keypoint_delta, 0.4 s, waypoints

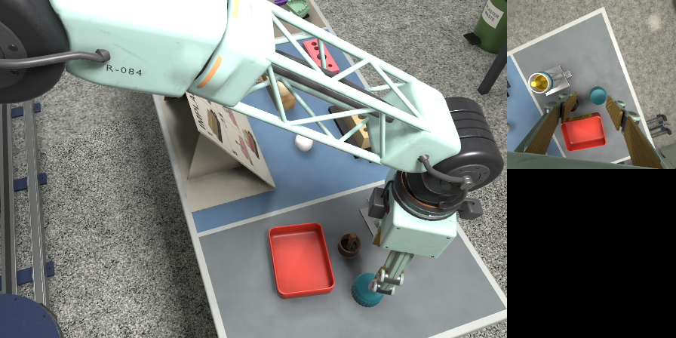R 233 752 317, 0 100 1, -22 1 -98, 78. Camera 858, 1 83 56, 100 -1 0

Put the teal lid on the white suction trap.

R492536480500501497496499498
